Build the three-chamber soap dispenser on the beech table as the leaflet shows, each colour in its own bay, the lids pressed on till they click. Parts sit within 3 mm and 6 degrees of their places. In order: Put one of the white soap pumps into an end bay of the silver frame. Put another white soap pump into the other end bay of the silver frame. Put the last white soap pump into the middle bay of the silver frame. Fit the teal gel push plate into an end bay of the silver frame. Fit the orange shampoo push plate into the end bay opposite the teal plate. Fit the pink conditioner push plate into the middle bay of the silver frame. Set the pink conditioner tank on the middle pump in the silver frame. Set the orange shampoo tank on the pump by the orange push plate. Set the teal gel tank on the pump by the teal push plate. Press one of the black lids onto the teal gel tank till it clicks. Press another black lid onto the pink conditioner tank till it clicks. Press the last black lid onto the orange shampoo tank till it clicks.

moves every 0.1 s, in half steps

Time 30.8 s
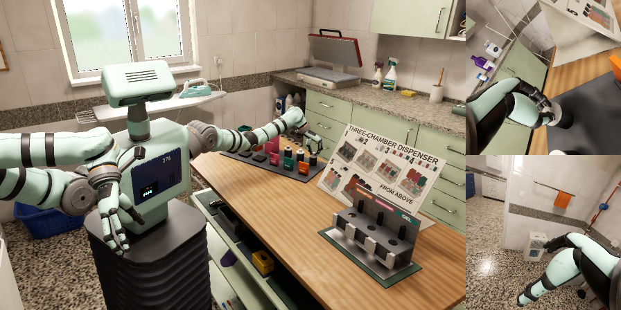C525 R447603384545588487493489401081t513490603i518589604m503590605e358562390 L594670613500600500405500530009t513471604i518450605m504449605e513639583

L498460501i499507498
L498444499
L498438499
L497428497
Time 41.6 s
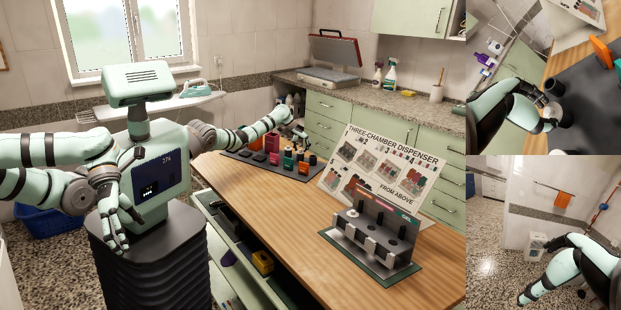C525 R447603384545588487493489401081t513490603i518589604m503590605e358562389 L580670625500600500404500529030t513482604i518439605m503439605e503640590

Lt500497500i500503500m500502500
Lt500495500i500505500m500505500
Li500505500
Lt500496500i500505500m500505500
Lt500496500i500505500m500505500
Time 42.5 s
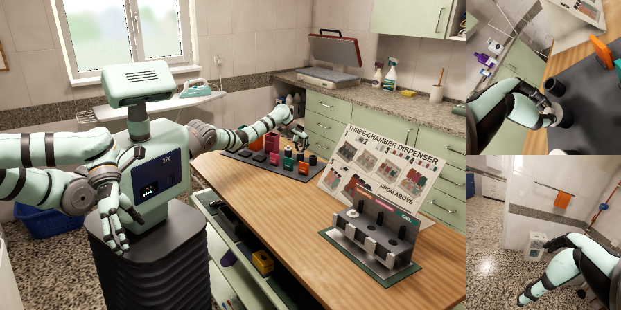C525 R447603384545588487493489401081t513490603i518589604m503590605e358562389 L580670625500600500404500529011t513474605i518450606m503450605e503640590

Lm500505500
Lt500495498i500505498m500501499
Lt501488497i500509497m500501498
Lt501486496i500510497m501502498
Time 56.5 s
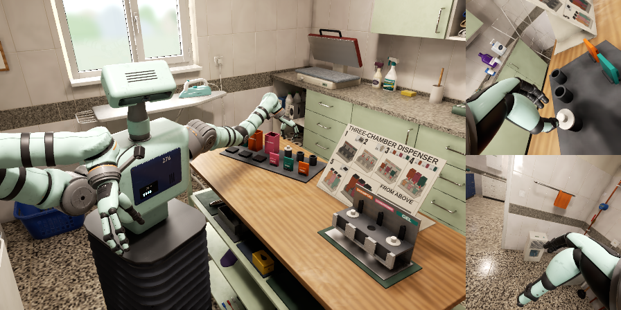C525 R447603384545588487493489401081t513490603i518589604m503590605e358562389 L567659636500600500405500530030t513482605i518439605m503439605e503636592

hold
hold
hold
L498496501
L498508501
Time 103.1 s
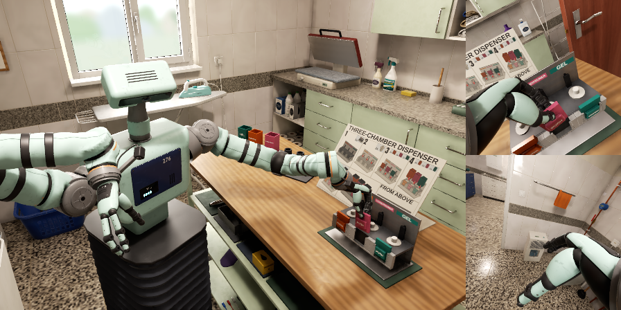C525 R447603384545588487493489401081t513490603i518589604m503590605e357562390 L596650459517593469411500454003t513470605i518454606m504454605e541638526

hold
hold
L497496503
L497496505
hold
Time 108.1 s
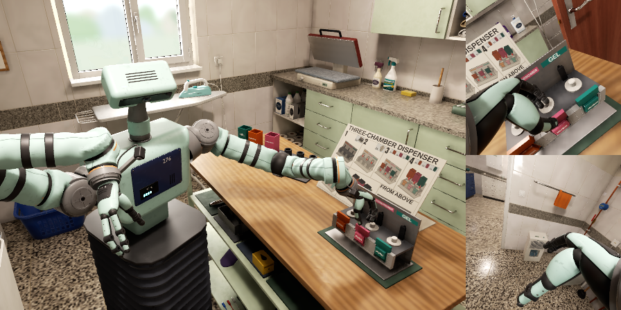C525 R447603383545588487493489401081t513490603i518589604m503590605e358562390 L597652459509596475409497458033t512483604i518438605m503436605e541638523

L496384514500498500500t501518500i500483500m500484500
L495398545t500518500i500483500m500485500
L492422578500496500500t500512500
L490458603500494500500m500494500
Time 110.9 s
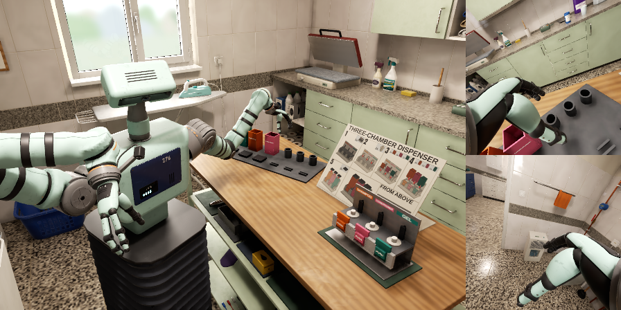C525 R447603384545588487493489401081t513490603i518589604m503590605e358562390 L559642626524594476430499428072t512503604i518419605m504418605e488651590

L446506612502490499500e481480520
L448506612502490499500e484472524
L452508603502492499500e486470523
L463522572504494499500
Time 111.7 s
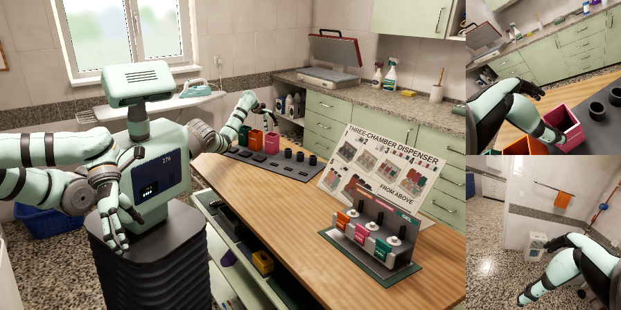C525 R447603384545588487493489401081t513490603i518589604m503590605e358562389 L547649653526594478435500424072t512503604i518419605m504418605e484646595

L498496499500498500500
hold
hold
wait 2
L499496496
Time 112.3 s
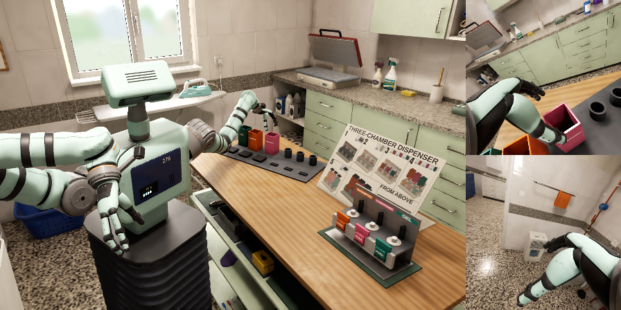C525 R447603384545588487493489401081t513490603i518589604m503590605e358562389 L547649653526594478435500424072t512503604i518419605m504418605e484647595

hold
hold
L499496498
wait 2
L503518495
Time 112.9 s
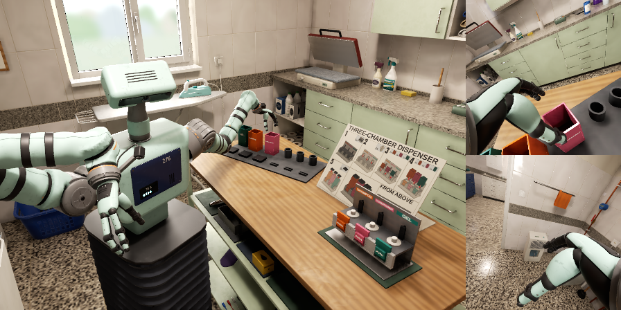C525 R447603384545588487493489401081t513490603i518589604m503590605e358562389 L547650652526594478435500424072t512503604i518419605m504418605e484647595

L505540490
L505546490
L504540493
L502522493
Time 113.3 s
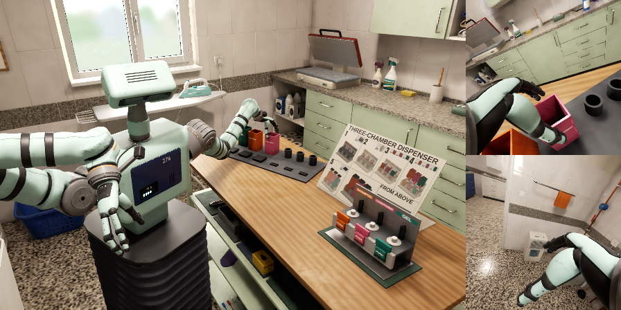C525 R447603384545588487493489401081t513490603i518589604m503590605e358562389 L549660651526594478435500424072t512503604i518419605m504418605e483652591

L499506496
hold
hold
Lt501493500i500505500m500506500
Lt502490501i500509501m500509500
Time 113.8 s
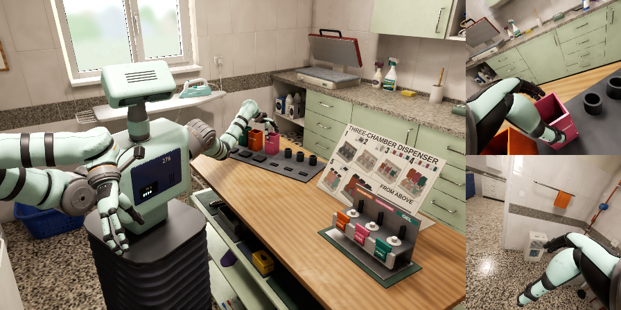C525 R447603384545588487493489401081t513490603i518589604m503590605e358562389 L549660650526594478435500424066t513500605i518421605m504421605e483653591

Lt502490501i500509501m500509500
Lt501492500i500508500m500507500
Lm500506500
Lt501496499i500504499
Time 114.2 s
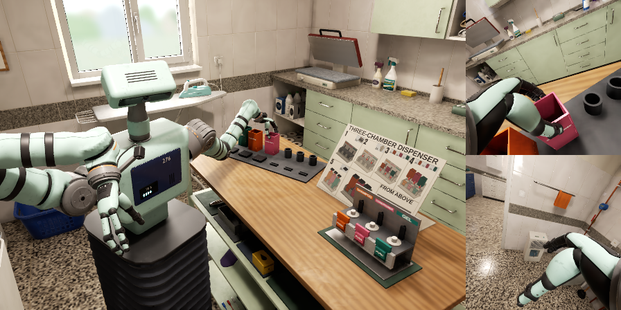C525 R447603384545588487493489401081t513490603i518589604m503590605e358562389 L549660650526594478435500424050t514492605i518430606m504430605e483653591

Lt501496499i500505499m500504500
Lt501494499i500506499m500506499
Lt500492499i499508499m500507499
Lt500489499i499506500m500507499
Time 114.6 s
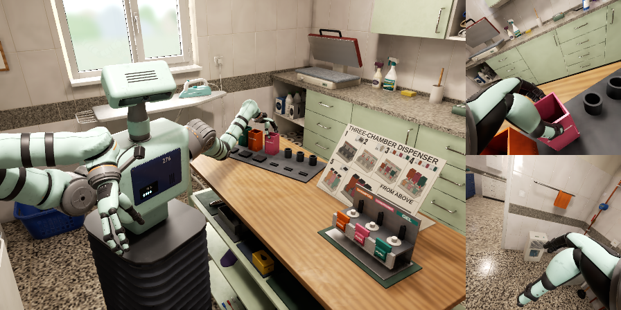C525 R447603384545588487493489401081t513490603i518589604m503590605e358562389 L549660650526594478435500424048t515493604i517433605m503433605e483653591

Lt500486499
Li500504501
L499490498
L499466498
L499438498e511472515
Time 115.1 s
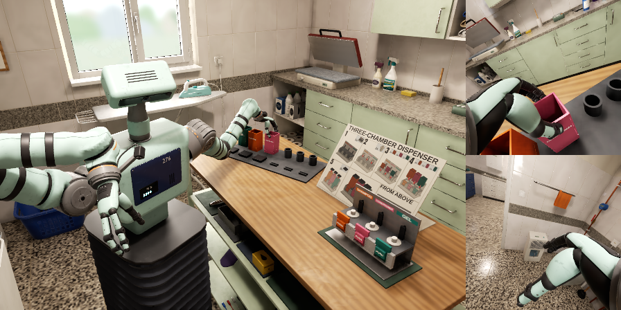C525 R447603384545588487493489401081t513490603i518589604m503590605e358562389 L549657650526594478435500424048t515492604i517432606m503432606e483652592

L501410491500502500500e517460520
L508398477
L525422444500504500500
L542452412500506500500
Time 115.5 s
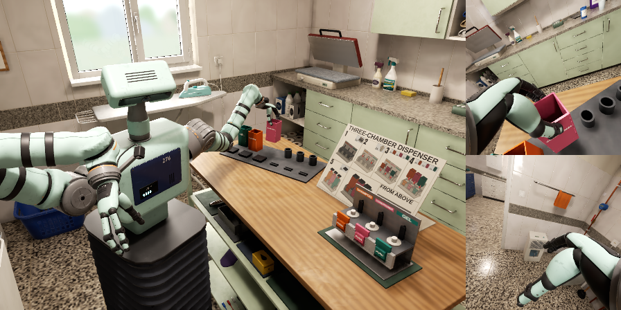C525 R446603384545588487493489401081t513490603i518589604m503590605e358562390 L551640644526594478434500425047t515492604i517432606m503432606e486645595

L552474396500506500500
L555484391498506501500e523518480
L553488392498508501500e526514482
L553488392498508499500e524508484
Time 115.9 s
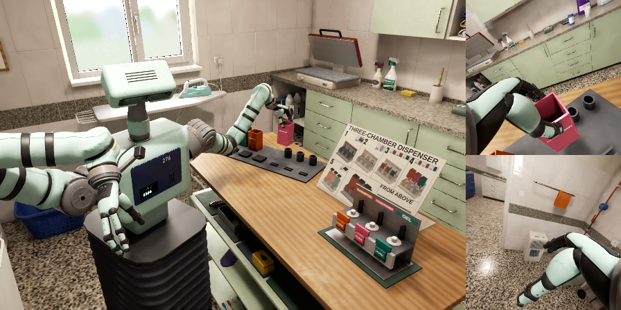C525 R447603384545588487493489401081t513490603i518589604m503590605e358562390 L563636621524594477431500428047t515492604i517432606m503432606e491648591

L552488390498508499500e526502488
L550488391498508501500e528496489
L548486389498508501500e533490490
L545482388498508499500e535484491
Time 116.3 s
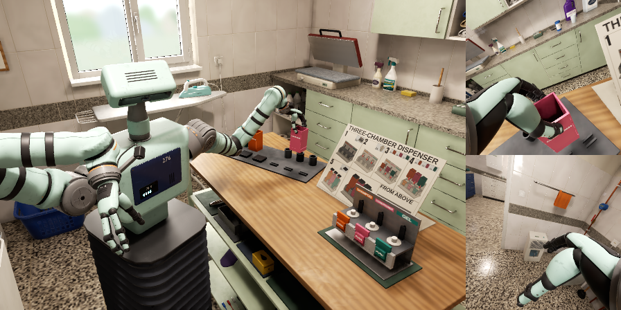C525 R447603384545588487493489401081t513490603i518589604m503590605e358562390 L575634598523594476427500431047t515492604i517432606m503432606e497647589

L543482387498508499500e538478493
L541480387498508499500e540472494
L538476386498508499500e544464493
L534474385498508501500e547458490
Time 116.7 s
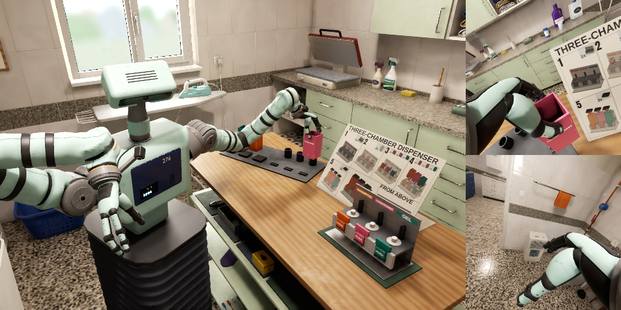C525 R447603384545588487493489401081t513490603i518589604m503590605e358562390 L584630573522594474424500435047t515492604i517432606m503432606e506640588

L532474386498508499500
L533474388499508498500
L532472386498508499500
L530472384498508499500e555438469
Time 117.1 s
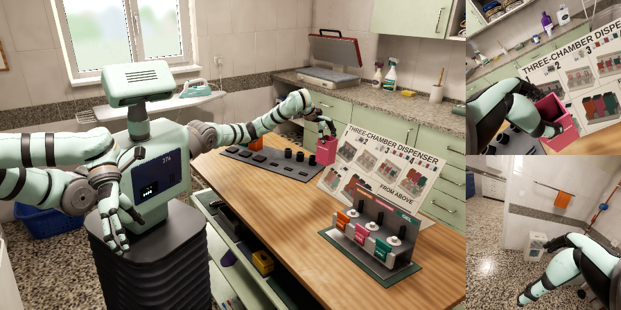C525 R447603384545588487493489401081t513490603i518589604m503590605e358562390 L592625548521594474421500439047t515492604i517432606m503432606e517627584

L527470383498508499500e557436460
L523468384498510499500e552430457
L522466387498508499500e549436449
L518462388498508499500e553458434
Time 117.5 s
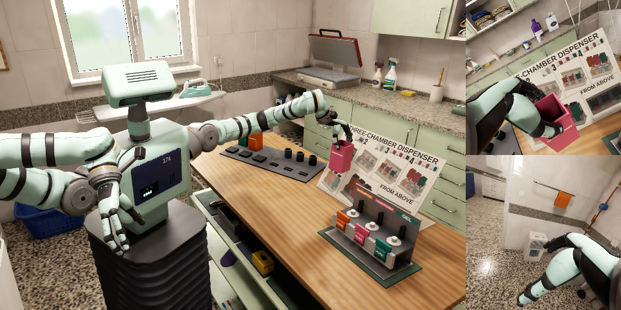C525 R447603384545588487493489401081t513490603i518589604m503590605e358562390 L597621525519594473418500443047t515492604i517432606m503432606e529612574

L516462387496508499500e559484413
L515462385496508499500e558500401
L512460381498508499500e551498392
L510458382499508496500e541492389
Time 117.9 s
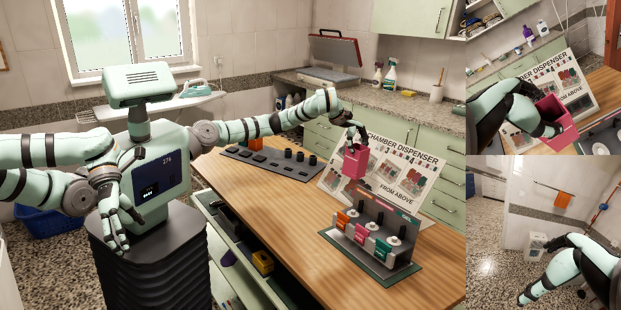C525 R447603384545588487493489401081t513490603i518589604m503590605e358563390 L602613497517594471415499447047t515492604i517432606m503432606e542609553

L510458382499508496500e531492384
L509464384498508499500
L508484389498508499500
L507512400
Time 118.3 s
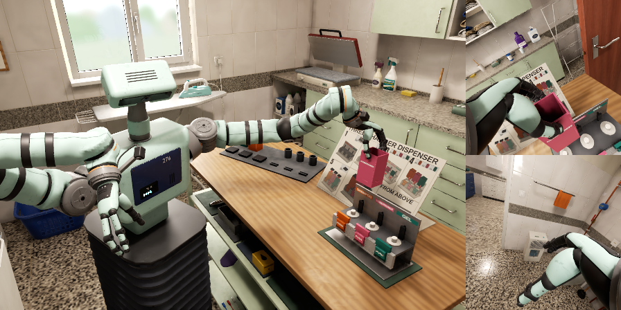C525 R447603384545588487493489401081t513490603i518589604m503590605e358562390 L604606475516594470413499452047t515492604i517432606m503432606e547607529

L505556434499504496500
L501590470
L500590494
L498568501
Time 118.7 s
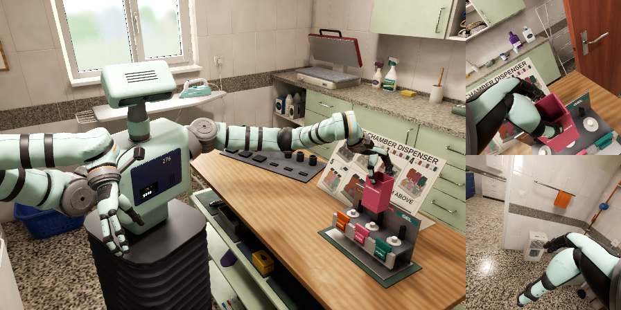C525 R447603383545588487493489401081t513490603i518589604m503590605e357562390 L606623463516594470411501454047t515492604i517431606m503432606e546615525

L496536501
hold
hold
hold
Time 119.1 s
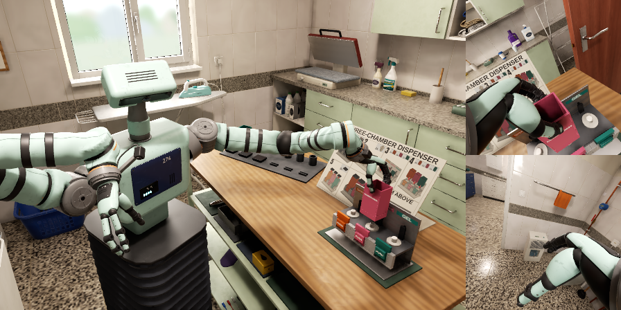C525 R447603383545588487493489401081t513490603i518589604m503590605e357562390 L606628463517594470411501454047t515492604i517431606m503432606e546618526

L498496501
hold
L497496505
hold
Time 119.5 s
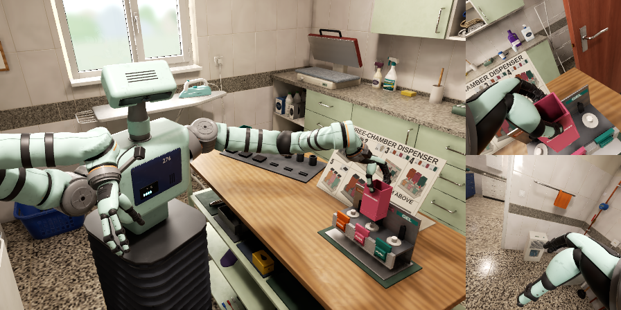C525 R447603384545588487493489401081t513490603i518589604m503590605e358562390 L606628463516594470411501454047t515492604i517431606m503432606e546618527

hold
hold
L501500502501504498500
L501502504501506496500
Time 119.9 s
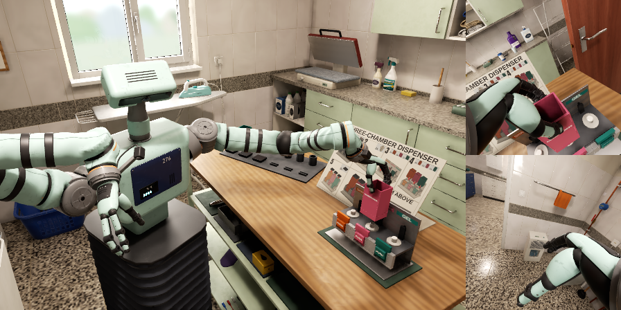C525 R447603383545588487493489401081t513490603i518589604m503590605e358562390 L606629463517594470410502455047t515492604i517431606m503432606e546618527

L501502504
L499502502499500498500
L496506501
L498510501
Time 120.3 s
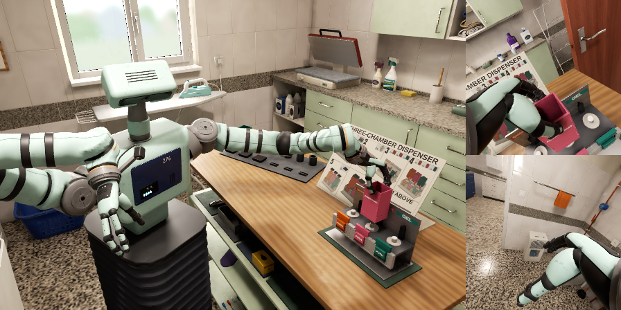C525 R447603384545588487493489401081t513490603i518589604m503590605e358562390 L606631464518594470410503456047t515492604i517431606m503432606e546619528

L498512501
L498510501
L496504501
hold
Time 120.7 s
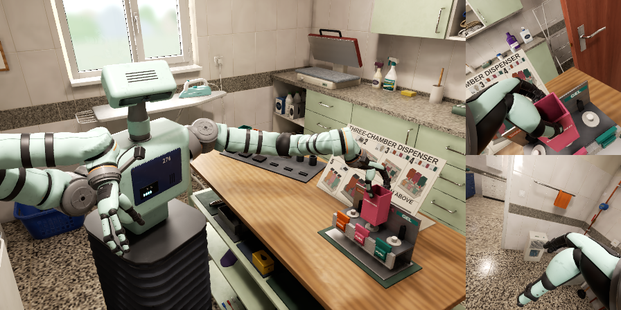C525 R447603384545588487493489401081t513490603i518589604m503590605e358562390 L606633464518594470410503456047t515492604i517431606m503432606e545621529

hold
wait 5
L496510501
L496526501
L498532501
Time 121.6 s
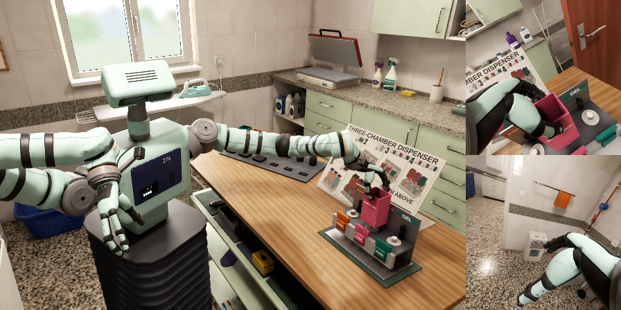C525 R447603384545588487493489401081t513490603i518589604m503590605e358562390 L606636464518594470410503456047t515492604i517431606m503432606e545622529

L498530501
L498516501
hold
L496498501
hold
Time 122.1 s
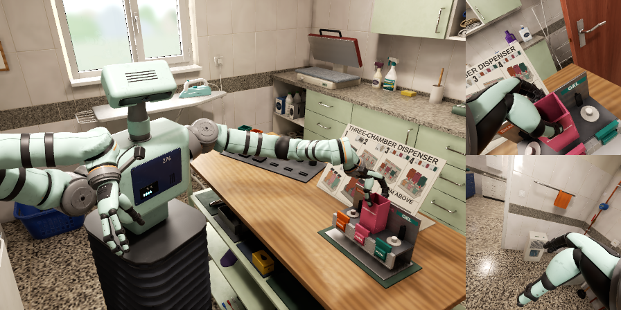C525 R447603384545588487493489401081t513490603i518589604m503590605e358562390 L606641464518594470410503456047t515491604i517431606m503432606e545625530

Lt498507500i500494500m500494500
Lt497509500i500491500m500492501
Lt497510500i499491500m500491501
Lt498507499i500494499m500493499
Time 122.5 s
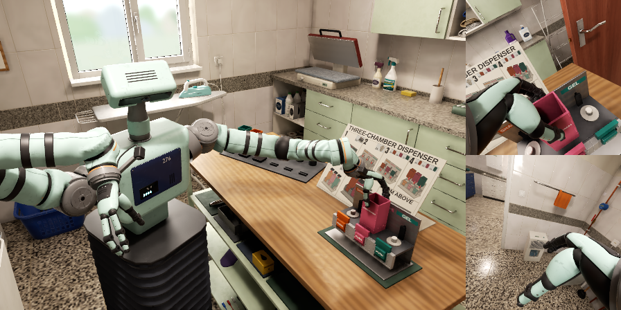C525 R447603383545588487493489401081t513490603i518589604m503590605e358562390 L606641464518594470410503456064t512500604i517422606m503424606e545625530

Lt499502500i500500499m500497499
Lt500499500m500498498
Lt500497500i500502500m500500499
Lm500501499
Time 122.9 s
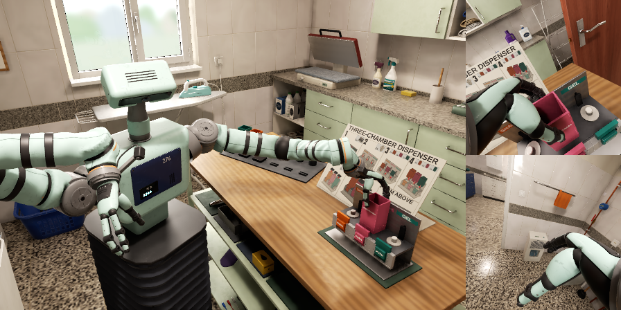C525 R447603383545588487493489401081t513490603i518589604m503590605e358562390 L606641464518594470410503456063t512499604i517424605m503423604e545625530

Lm500501500
Lm500501501
Lt500499500
hold
Li501500500
L499492502t501502500i501497500m500498500
L497464505t501505500i500495500m500495500
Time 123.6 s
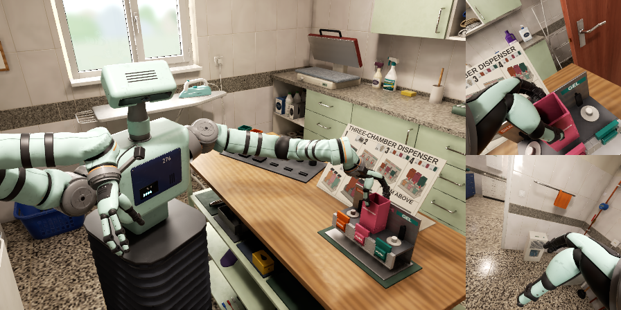C525 R447603383545588487493489401081t513490603i518589604m503590605e358562390 L606639464518594470410503456064t512499604i518422606m503423605e545624530

L491440513i500495500
L474460546500498500500
L457490580500496500500
L451510601500494500500
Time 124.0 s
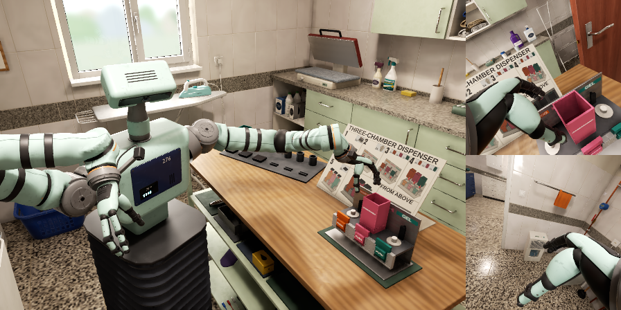C525 R447603383545588487493489401081t513490603i518589604m503590605e358562390 L601633473519593470411503454072t513503604i518418606m503419605e544622540

L447520608501494502500
L447524606501494504500
L447524606501494504500
L447524606501494502500
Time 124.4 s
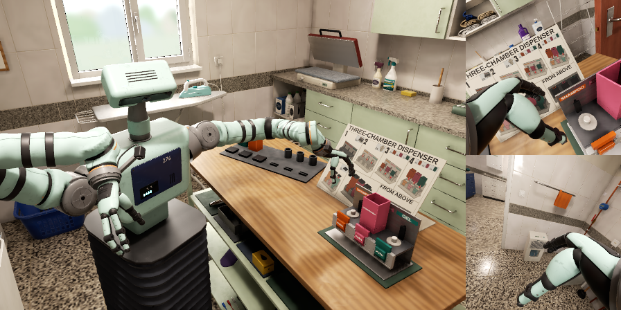C525 R447603384545588487493489401081t513490603i518589604m503590605e358562390 L589639500521593470413503450072t513503604i518418606m503419605e535618566

L445524602501494502500e430456599
Re502502499 L445522600501496504500e426496585
L446522604501496504500e420542574
L449520608503494503500e415570564
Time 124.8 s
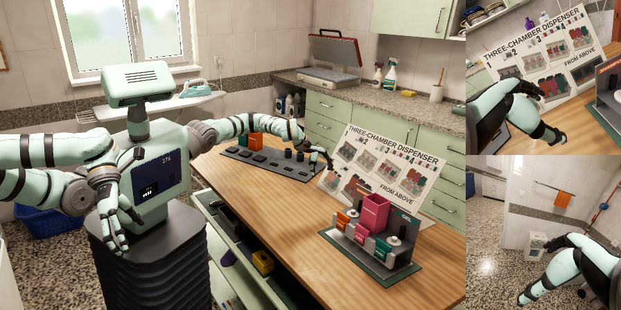C525 R447603384545588487493489401081t513490603i518589604m503590605e358563389 L577644522520593470415502447072t513503604i518418606m503419605e518618586

L452514611502492501500
L453512613502492501500
L453510613502492501500
L453508613502492501500
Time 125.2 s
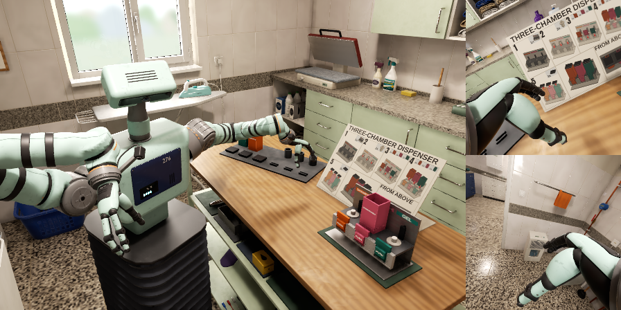C525 R447603384545588487493489401081t513490603i518589604m503590605e358562389 L569647543521593471417501444072t513503604i518418606m503419605e496634596

L455506614502492501500
L457504613502492501500e404544506
L458502615502494501500e410540498
L458502615501494502500e417530494
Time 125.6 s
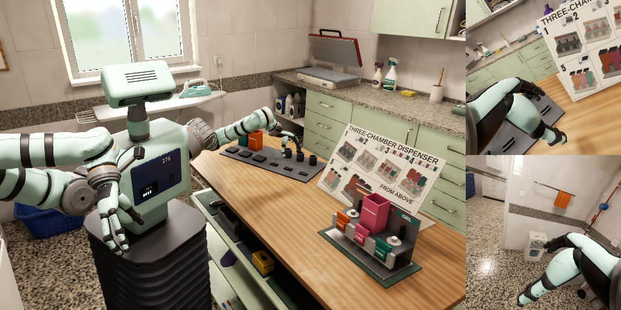C525 R447603384545588487493489401081t513490603i518589604m503590605e358562389 L558648571522594473420501440072t513503604i518418606m503419605e474644598

L457502613500492500500
L459502613502492499500
L459502613502494501500e449514490
L459500613501494502500e460510491
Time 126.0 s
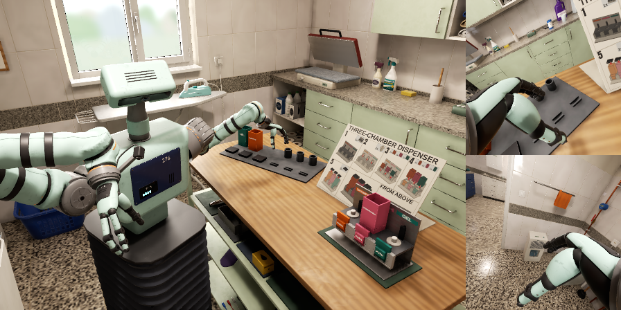C525 R446603384545588487493489401081t513490603i518589604m503590605e358562389 L550649594523594474423501436072t513503604i518418606m503419605e460648596

L461500612500492500500e469502495
L461498612502492499500e477496499
L461498612502492501500e485496500
L461498612e495492504
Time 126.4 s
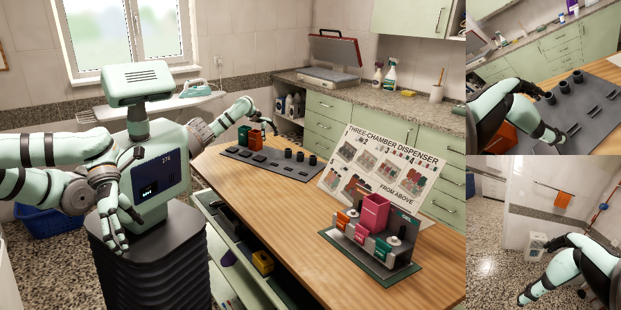C525 R446603384546588487493489401081t513490603i518589604m503590605e358562389 L541649622524594474426500432072t513503604i518418606m503419605e455647596

L461498612502494501500e500486508
L461498612502492499500e511488509
L461498612502492499500e522488510
L462498610502492501500e524476516
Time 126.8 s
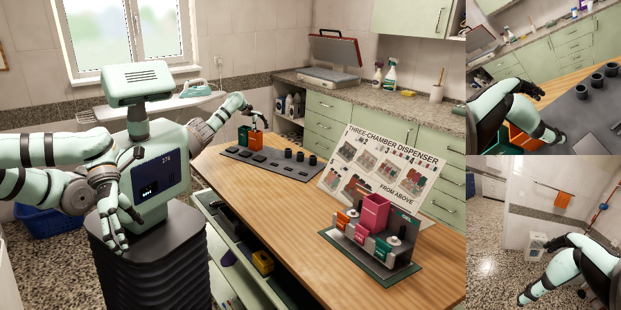C525 R446603384546588487493489401081t513490603i518589604m503590605e358562389 L532649647525594475429500429072t513503604i518418606m503419605e457644598

L463498605502492501500e525466520
L469498589502494501500
L476498566502496501500
L488498535502496501500
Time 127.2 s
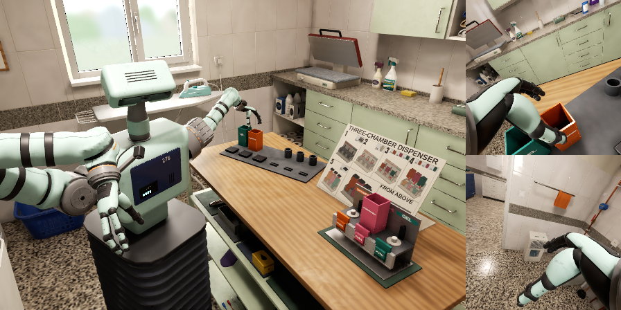C525 R446603384546588487493489401081t513490603i518589604m503590605e358562389 L526649665525594475432499427072t513503604i518418606m503419605e462636602

L497496509
hold
hold
hold
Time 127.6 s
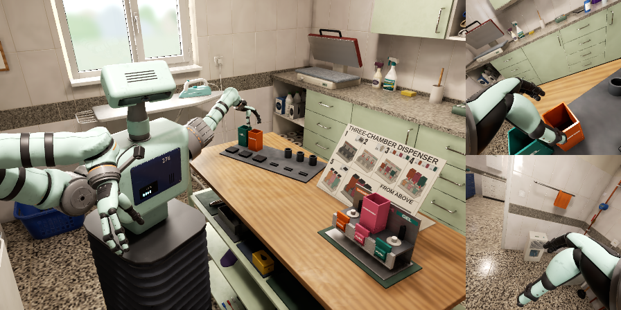C525 R446603384545588487493489401081t513490603i518589604m503590605e358562389 L526649665525594477432500426072t513503604i518418606m503419605e462636602

hold
L501496498
L503496497
hold
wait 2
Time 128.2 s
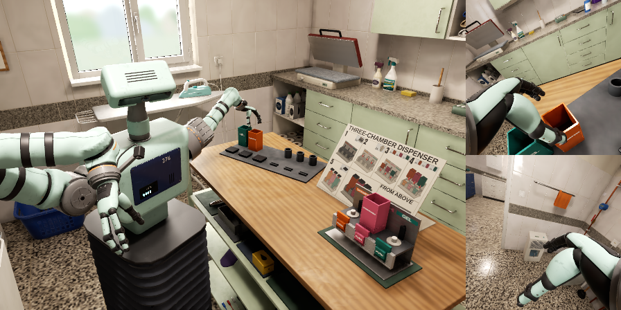C525 R446603384545588487493489401081t513490603i518589604m503590605e358562389 L526649665525594477432500426072t513503604i518418606m503419605e462636602

L502520493
L503542491
L506546492
L506542492
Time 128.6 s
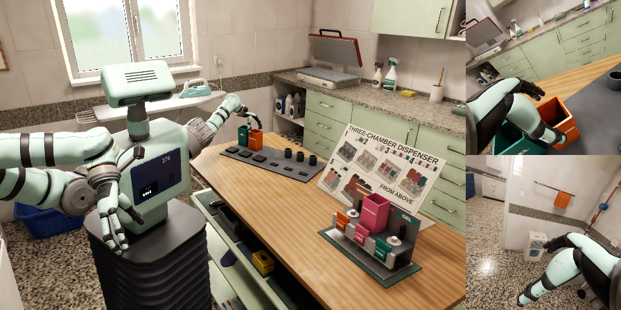C525 R446603384545588487493489401081t513490603i518589604m503590605e358562389 L527657664525594477432500426072t513503604i518418606m503419605e462640600

L503524495
hold
hold
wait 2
Lt501492500i500502500m500506500
